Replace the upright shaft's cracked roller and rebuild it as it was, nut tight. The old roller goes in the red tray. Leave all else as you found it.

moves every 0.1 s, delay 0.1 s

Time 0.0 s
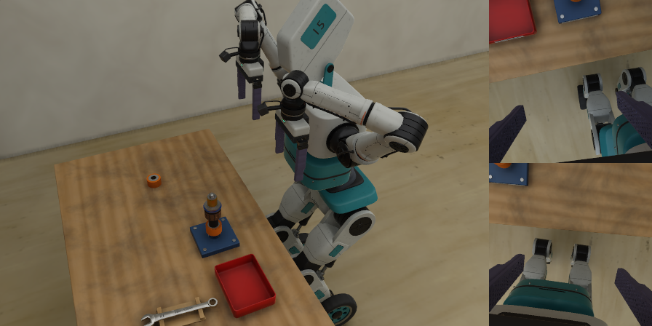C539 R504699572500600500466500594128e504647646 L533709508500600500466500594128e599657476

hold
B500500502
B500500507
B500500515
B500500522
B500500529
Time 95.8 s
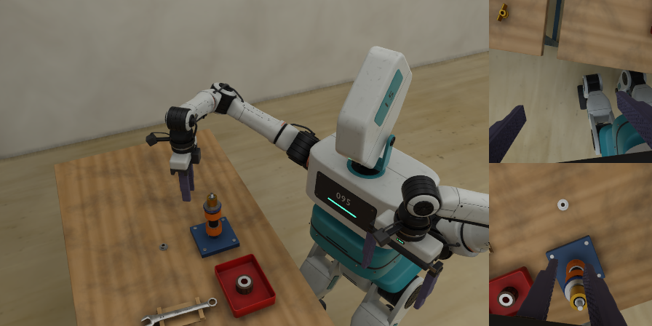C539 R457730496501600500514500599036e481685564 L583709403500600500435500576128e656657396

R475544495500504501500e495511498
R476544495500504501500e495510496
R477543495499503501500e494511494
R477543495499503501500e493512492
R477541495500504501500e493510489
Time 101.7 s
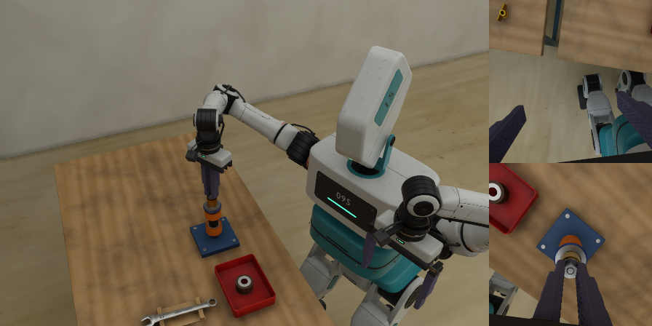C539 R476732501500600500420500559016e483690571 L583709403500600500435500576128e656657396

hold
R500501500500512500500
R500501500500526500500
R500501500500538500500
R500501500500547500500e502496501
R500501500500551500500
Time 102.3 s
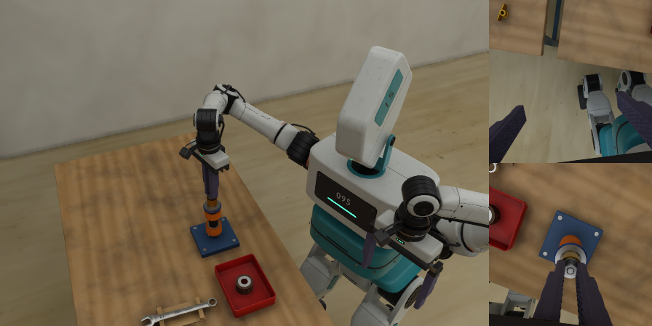C539 R476732501500600500438500578016e483690571 L583709403500600500435500576128e656657396

R500501500500552500500
R500501500500552500500e502496501
R500501500500552500500
R500501500500552500500
R500501500500552500500e502496501
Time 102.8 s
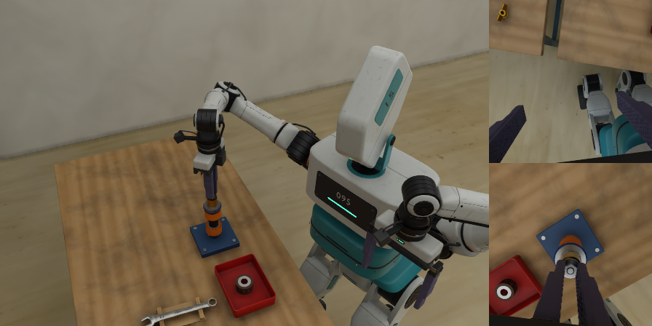C539 R476732501499600500539500592016e484688572 L583709403500600500435500576128e656656396

R500501500500551500500
R500501500500551500500
R500501500500552500500e503496501
R500501500500552500500
R500501500500552500500
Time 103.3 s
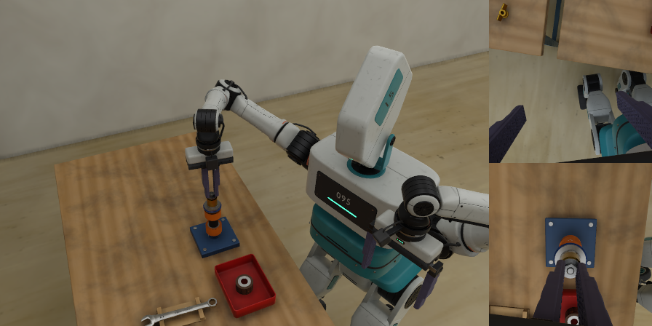C539 R476732501500600500598500518016e485686572 L583710403500600500435500576128e656657396

R500501500500552500500e502496501
R500501500500551500500
R500501500500551500500
R500501500500552500500e503495501
R500501500500552500500
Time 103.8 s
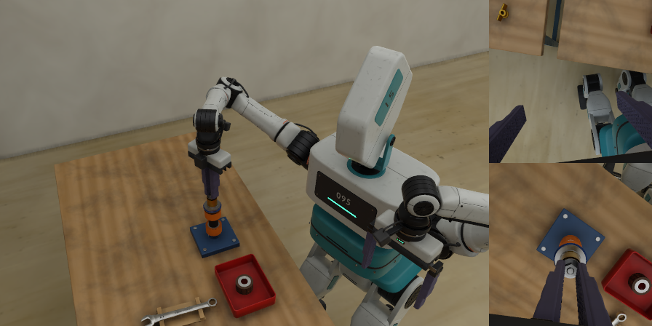C539 R476732501500600500569500428016e486685572 L583709403500600500435500576128e656657396

R500501500500552500500
R500501500500552500500
R500501500500551500500
R500501500500551500500
R500501500500552500500e498504499
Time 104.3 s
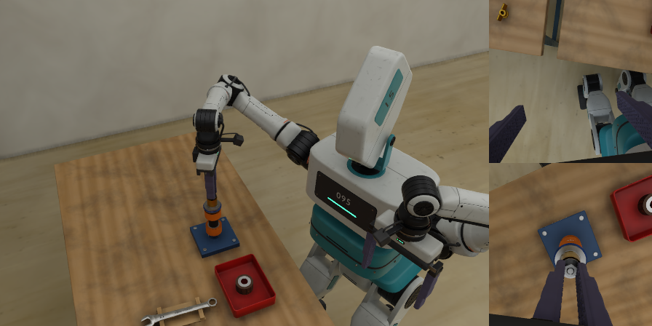C539 R476732501500600500487500401016e487683573 L583709403500600500435500576128e656657396

R500501500500550500517
R500501500500542500500
R500501500500531500500
R500501500500517500500
hold
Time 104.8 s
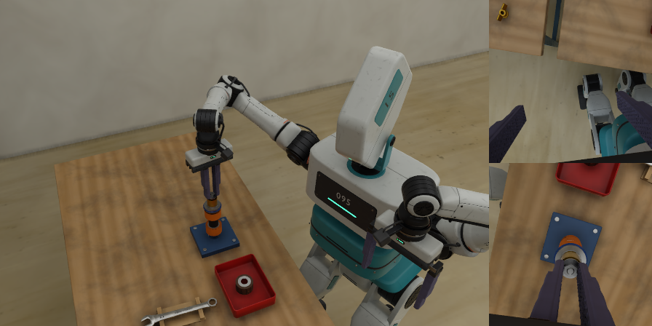C539 R476732501500600500413500451031e487683573 L583709403500600500435500576128e656657396

hold
hold
hold
R500500500500488500500
R500500500500474500500
R499500500500462500500
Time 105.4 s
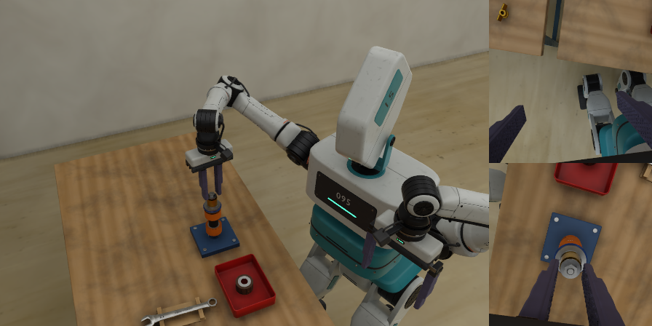C539 R476732501500600500414500449033e487684573 L583709403500600500435500576128e656657396

R499500500500453500500e499501499
R500500500500448500500
R501500500500447500500
R500500500500448500500
R499500500500448500500e499502500
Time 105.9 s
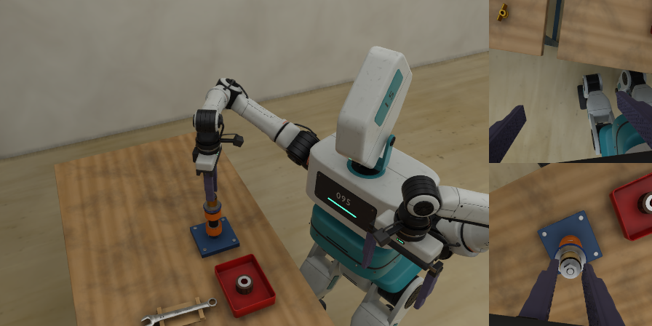C539 R476732501500600500485500401033e485686572 L583709403500600500435500576128e656657396

R500500500500448500500
R500500500500448500500
R500500500500448500500
R500500500500448500500e499502500
R500500500500448500500
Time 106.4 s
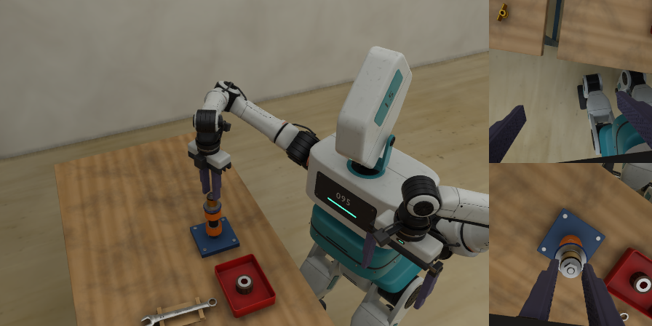C539 R476732501500600500581500441033e484688572 L583709403500600500435500576128e656657396

R500500500500448500500
R500500500500448499500
R500500500500448499500e499501500
R500500500500448500500
R500500500500448500500
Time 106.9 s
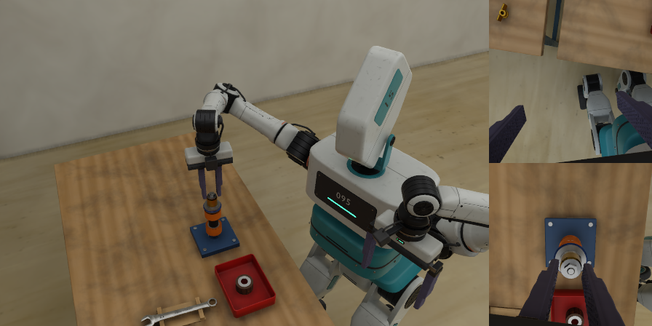C539 R476732501500600500593500536033e483689571 L583709403500600500435500576128e656656396

R500500500500448500500
R500500500500448500500e500501500
R500500500500448500500
R500500500500448500500
R500500500500448500500
